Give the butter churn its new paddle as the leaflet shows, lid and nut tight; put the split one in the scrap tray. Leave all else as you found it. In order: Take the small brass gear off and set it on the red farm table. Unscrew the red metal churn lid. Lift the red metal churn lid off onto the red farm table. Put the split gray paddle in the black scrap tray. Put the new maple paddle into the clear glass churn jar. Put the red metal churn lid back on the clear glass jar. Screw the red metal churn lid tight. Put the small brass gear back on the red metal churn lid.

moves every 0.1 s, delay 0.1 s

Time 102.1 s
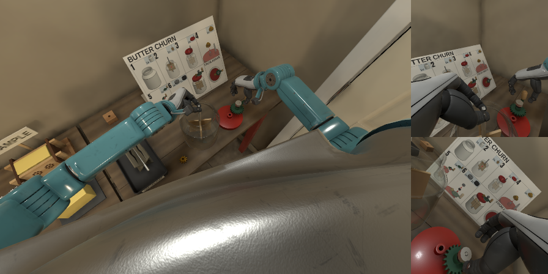C565 R537653365500600500437500578049t515515625i521579626m504579626e585598284 L493628337562577512517502402000t515461624i516445626m507456563e414592257

L499501501500507500500
L499501501500504500500
L500502500
L500502500500501500500
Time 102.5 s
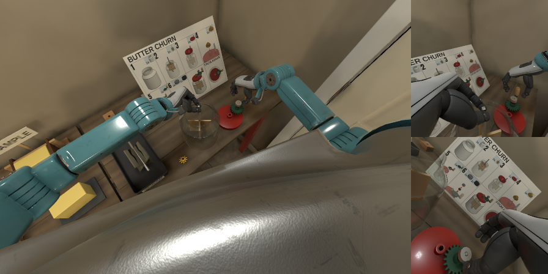C565 R537653365500600500437500578049t515515625i521579626m504579626e585598284 L493629337563577505506502400000t515461624i516445626m507456563e411588260

hold
hold
L499501500t503487495i502513495m500499500
Lt501495499i501505499
L499500499t500501500i500499500m500501500
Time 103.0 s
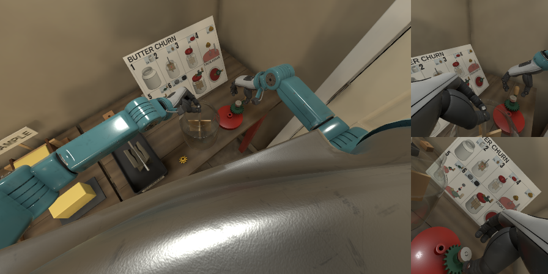C565 R537653365500600500437500578049t515515625i521579626m504579626e585598284 L493629337563577505505502400000t515462624i516445626m507455563e411587260

L498499499i500499500m500501500
L497498500t500502500i500498500
L496495500t500502500
L492489500t500505499i499495499m500500501e490492502
